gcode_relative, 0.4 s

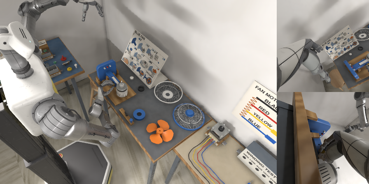R 503 172 872, 100 3 -1, -2 77 64, 9, tips 17 39 133, 25 56 133, 6 73 137, -11 59 131. L 530 386 1313, 0 0 -100, -100 0 0, 104, tips 9 10 133, 25 -112 135, 7 -113 135, -11 -113 131. Base. Camera 121 -718 1959, 36 52 -77, 83 -56 1

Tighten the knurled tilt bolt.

T1 G91 G1 X-0.2 Y-0.4 Z0.2 A0.0 B0.0 C0.0 S29.4
T1 M100 (thumb) -2.4 -11.8 0.6
T1 M100 (index) 0.5 19.7 1.2
T1 M100 (middle) -0.2 8.8 -1.3
T1 M100 (ring) 0.0 10.2 0.0
T2 G91 G1 X-0.2 Y-0.4 Z0.2
